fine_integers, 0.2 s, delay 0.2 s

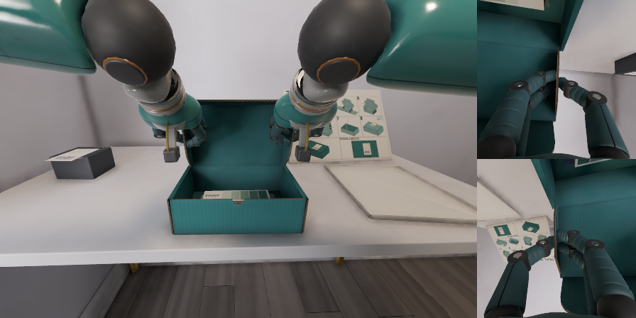R 588 -109 172, 82 -8 -57, 11 99 2, 0, tips 0 -7 145, 12 6 146, -12 8 146. L 587 111 169, 81 7 -58, -10 99 -2, 0, tips 0 8 145, 12 -5 146, -12 -5 146. Base. Head 0 20. Camera 201 0 264, 94 0 -34, 0 -100 0
58803,-10942,17164,1383,21699,-387,0,0,-671,14480,1151,621,14587,-1151,772,14573,58726,11064,16896,-1209,21835,311,0,0,820,14469,1151,-531,14610,-1151,-544,14587,0,0,0,5,3507

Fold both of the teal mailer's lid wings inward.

56705,-10920,14299,1529,18765,-330,0,0,2218,12592,1152,-1616,13349,-1152,-1354,13374,56494,10881,14198,-1355,18847,293,0,0,-1978,12686,1151,1744,13391,-1151,1507,13445,7,-6,0,-14,3515
